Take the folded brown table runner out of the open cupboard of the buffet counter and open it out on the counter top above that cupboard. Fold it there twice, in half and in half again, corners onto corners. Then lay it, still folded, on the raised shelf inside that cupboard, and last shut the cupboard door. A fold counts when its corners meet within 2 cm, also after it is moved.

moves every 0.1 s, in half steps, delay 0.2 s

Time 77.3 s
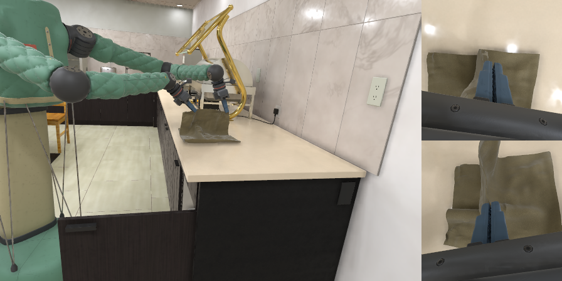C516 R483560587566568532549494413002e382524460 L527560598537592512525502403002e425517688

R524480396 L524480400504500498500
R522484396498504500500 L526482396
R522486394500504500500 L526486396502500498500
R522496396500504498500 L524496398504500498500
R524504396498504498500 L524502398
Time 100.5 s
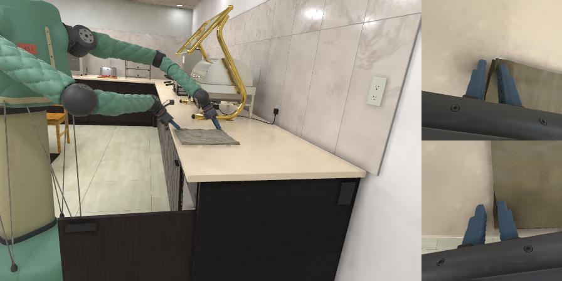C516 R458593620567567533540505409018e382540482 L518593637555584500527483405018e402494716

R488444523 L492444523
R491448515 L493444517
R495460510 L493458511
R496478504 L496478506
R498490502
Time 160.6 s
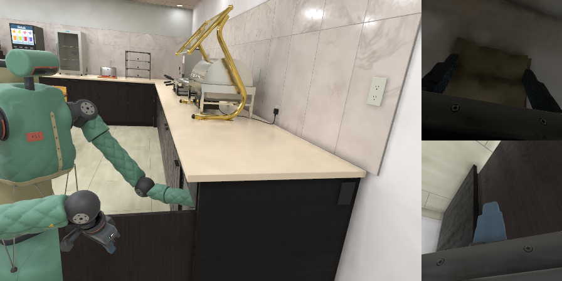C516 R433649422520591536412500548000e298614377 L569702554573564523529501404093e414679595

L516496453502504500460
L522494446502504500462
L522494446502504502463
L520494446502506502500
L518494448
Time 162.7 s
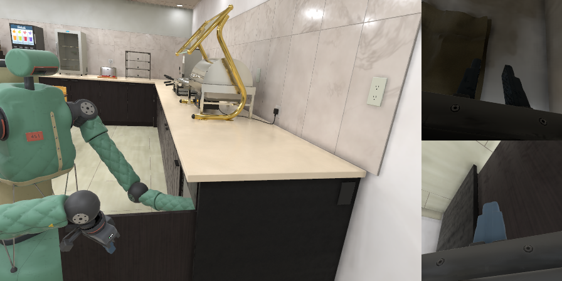C516 R433649422520591536412500548000e298614377 L551700529575564519523502403036e403687585

L407494489
L409496489500498500504
L409496489500500500500e440534503
L411496489498500498500
L417496490
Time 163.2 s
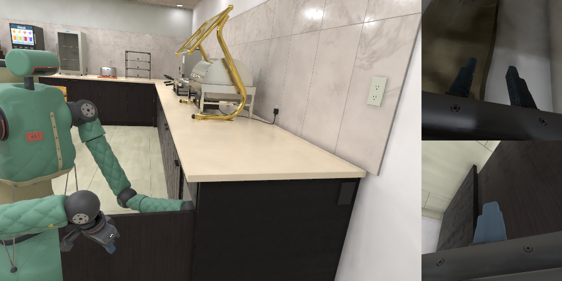C516 R432649422520591536412500548000e298614377 L525700526575563519523501403044e385699589

L431496491
L451496494
L468498496
L484498499
hold
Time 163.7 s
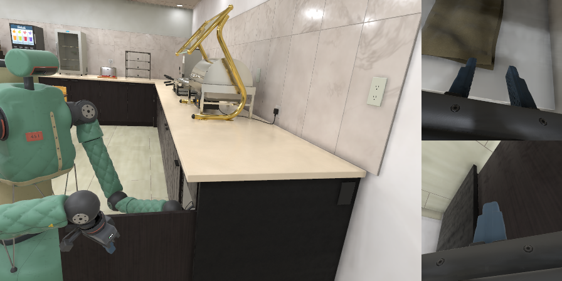C516 R433649422520591536412500548000e299614377 L507699523576563518523500403044e374704591

hold
hold
hold
L486496505500502500500
L471494508
L447492516498506502500e463516519
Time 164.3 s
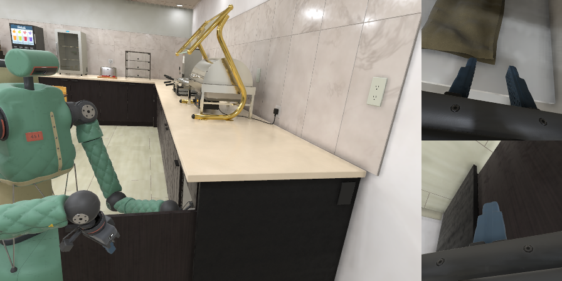C516 R433649422520591536412500548000e299614377 L505699523576563518523500403044e373704592

L427490522498508502500e450522528
L406490527500508504500e437524541
L396488530500510504500e433522547
L388486535498512506500e426522554
L391488542498510506500e428518556
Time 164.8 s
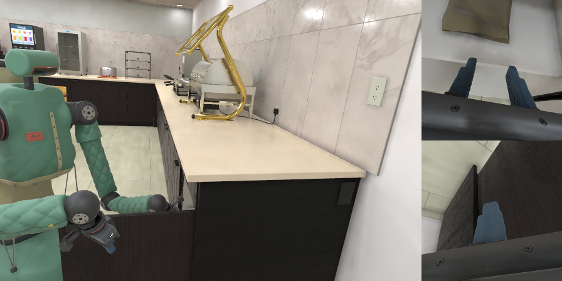C516 R433649422520591536412500548000e299614377 L484697529575565512516500401044e359710602

L402486554501510510500e440512561
L411486569503512516500e449506566
L422486586504514522500e460500573
L431486600504516524510e468496579
R497502512504496500500 L434488611504516526500e472494582
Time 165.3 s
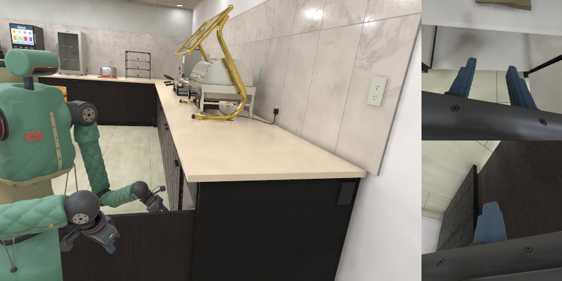C516 R433649422520591536412500548000e299614378 L456693547566575503502502400044e342713620

R492506525506490500500 L439490615504514528529e474490582
R485512543512482497500 L447492614504514528500e476484582
R482516558516474495500 L451496616504516526522e472480584
R479522568518470495500 L455504620502516524500e465476587
R475522572520470494500 L459508623502514524518e463474587
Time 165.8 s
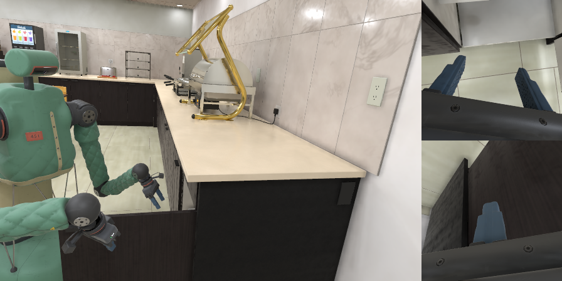C516 R430652430517587546407499536000e298618379 L442691575549587498488504401092e333710644

R475520570520470494500 L463510623502514524500e462470581
R477520566520472494500 L465510621502514522500e465462587
R481514562514478497500 L470508609502514520500e479440622
R482508556508486497500 L473506590501512516500e499416648
R484502555506496500500 L481504568501508512500e508414634
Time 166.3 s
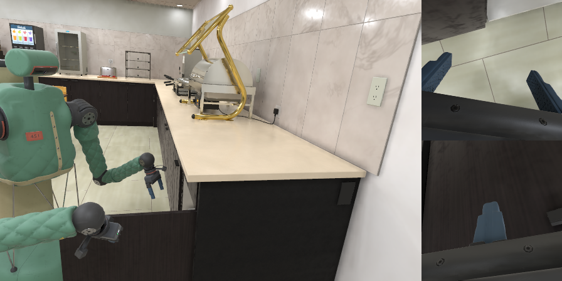C516 R424658448506578563401499511000e299628382 L432694606530595493474501404110e322699671

R484500555502504500500 L487502545501504508500e511434593
R483496564500512500500 L494500521500502504500e510464545
R482498574500518500500 L496498506e507490512
R485498585500522500500 Le508500499
R487498585500524500500
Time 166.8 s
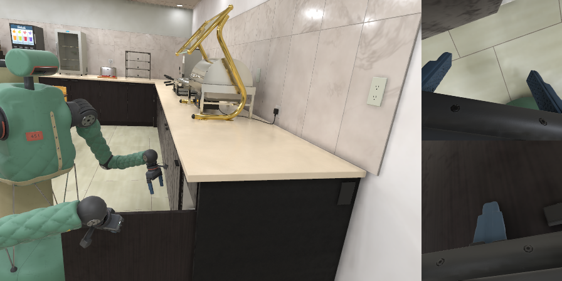C516 R419659468511577563402500518000e298631383 L429695617523597492470500405110e322684692

R491496589502526500500
R497496589502526500500
R503498590500526500500
R509498588500526500500
R515496585500528500500
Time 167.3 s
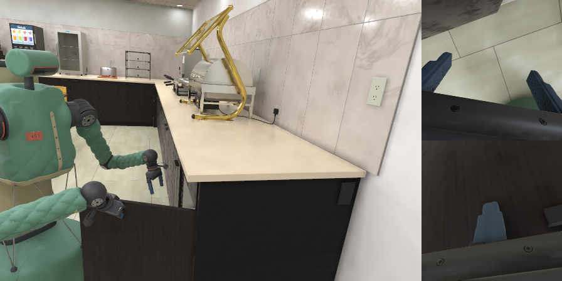C516 R419659492526577559409500541000e303636387 L429695617523597492470500405110e322685692

R519496587500528498500
R525496586500528498500
R530498582500528500500
R536498581502526500500
R542498579502526500500
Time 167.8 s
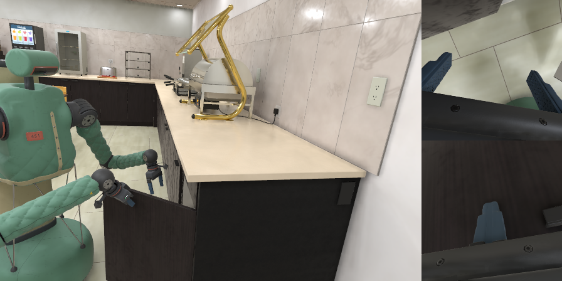C516 R426659515541577550423500564000e317642397 L429695617523597492470500405110e322685692

R546496575500528500500
R552496572500528498500
R557496568500528498500e574516575
R559496564500528500500
R565496559500528500500
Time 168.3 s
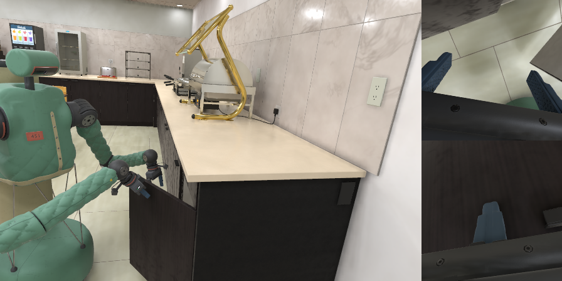C516 R439659533551576539440500580000e337649416 L429695617523597492470500405110e322685692

R566498555500526498500
R568496549500526498500
R566496543500524500500
R555496532500520500500
R544496525500516498500
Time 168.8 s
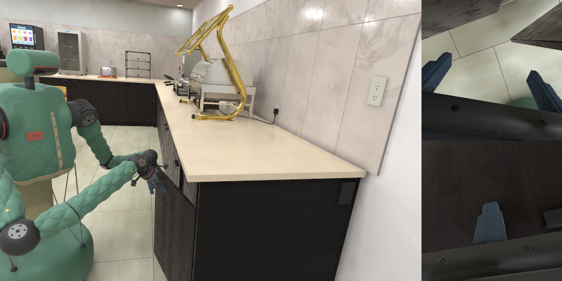C516 R457659548559576526461499592000e353652437 L429695617523597492470500405110e322685692

R533496515500512498500
R527496510500510500500e522490526
R525496508500508500500e520490523
R525496508500506500500
R521498508500506500500
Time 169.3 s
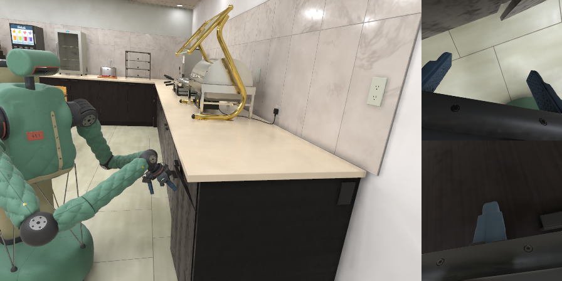C516 R467659553562576519472499596000e360650446 L429695617523597492470500405110e322684692

R521496508500506498500
R514496505500506498500
R508496501
R504496502
hold
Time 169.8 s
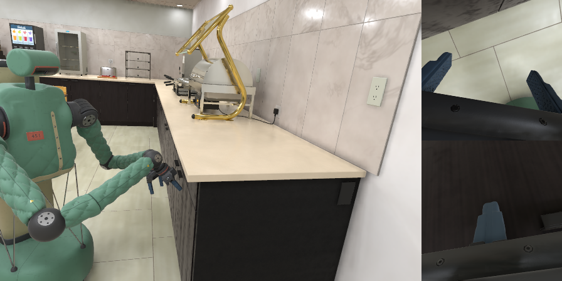C516 R473659555563576515477500597000e363650450 L429695617523597492470500405110e322685692

hold
hold
R486496497
R471496494500500500515
R453496488
R441498485500500500540
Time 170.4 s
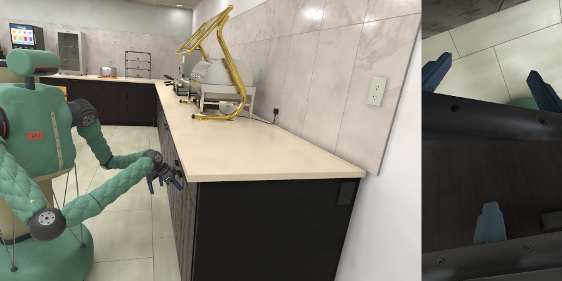C516 R470659554563576515477500597000e362651449 L429695617523597492470500405110e322684692

R436498483500500500532
R435496485500500500538
R439498487e476510474
R443498486500500500533
R443498486
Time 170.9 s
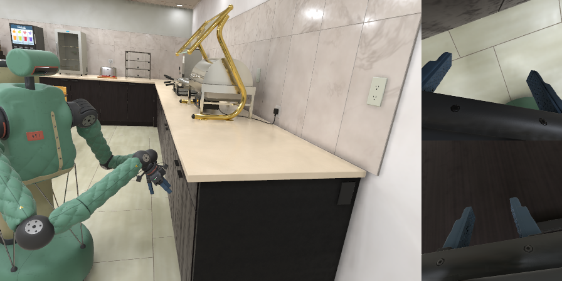C516 R455659551563576516477500597070e354655441 L429695617523597492470500405110e322685692

R445498486498500500519
R447496488
R451496490500500502500
R461498491
R475498494
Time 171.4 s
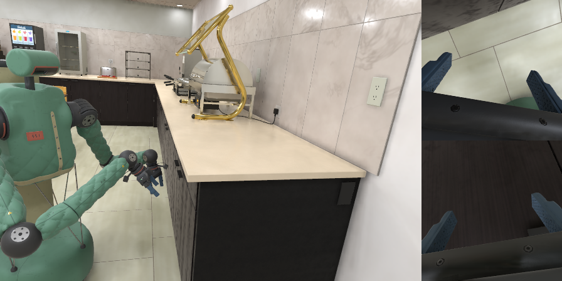C516 R439659547563576515477500597110e347658435 L429695617523597492470500405110e322685692

R488498497
hold
hold
hold
hold
hold
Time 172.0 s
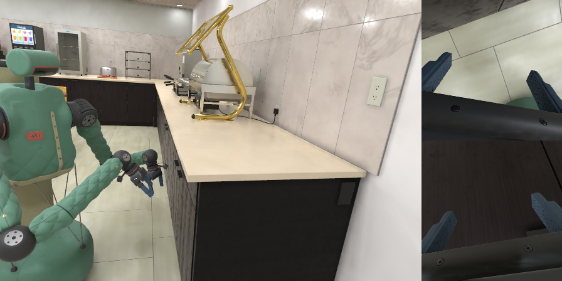C516 R436659546563577515477500597110e346659434 L429695617523597492470500405110e322685692

R500496498
hold
hold
hold
hold
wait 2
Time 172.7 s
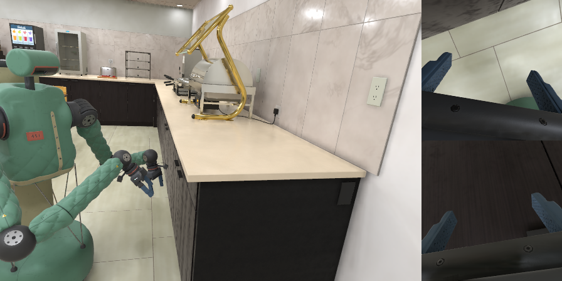C516 R436659546563577515477500597110e346659434 L429695617523597492470500405110e322685692

hold
hold
hold
hold
hold
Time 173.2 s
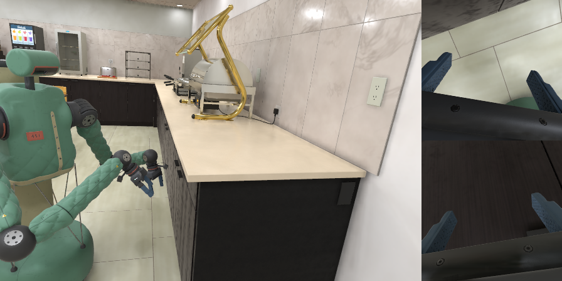C516 R436659546563577515477500597110e346659434 L429695617523597492470500405110e322685692

done
